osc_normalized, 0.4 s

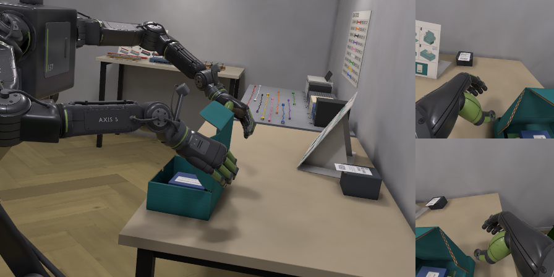R 591 -195 931, 19 68 -70, 96 -29 -2, 51, tips 15 14 125, 21 80 125, 4 80 126, -12 80 122, -28 82 109. L 616 189 936, 12 -69 -71, -98 -18 0, 51, tips 15 -14 125, 21 -80 125, 4 -80 125, -13 -80 122, -28 -82 109. Base. Camera 659 -1290 1293, -9 96 -26, 99 12 11

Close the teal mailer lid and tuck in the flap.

[-0.004, 0.002, 0.003, 0.000, 0.000, 0.000, -0.06, 0.000, 0.000, 0.000, 0.000, 0.000, 0.000, 0.000, 0.000, 0.000, 0.000, 0.000, 0.000, 0.000, 0.000, 0.000, -0.005, 0.000, 0.006, -0.001, 0.000, -0.006, -0.06, 0.000, 0.000, 0.000, 0.000, 0.000, 0.000, 0.000, 0.000, 0.000, 0.000, 0.000, 0.000, 0.000, 0.000, 0.000, 0.000, 0.000, 0.000]
